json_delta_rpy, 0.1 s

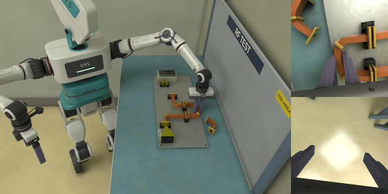R 455 -350 116, 2 -2 -100, 95 33 1, 124. L 504 527 29, 1 2 -100, -44 -90 -2, 17. Base. Camera 1235 -201 1019, -66 34 -67, 45 89 1

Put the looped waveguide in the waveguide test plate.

{"left": {"position": {"x": 0.1, "y": -2.6, "z": 8.0}, "rotation": {"roll": -1.1, "pitch": 0.3, "yaw": 0.0}, "grip": 0.44}}
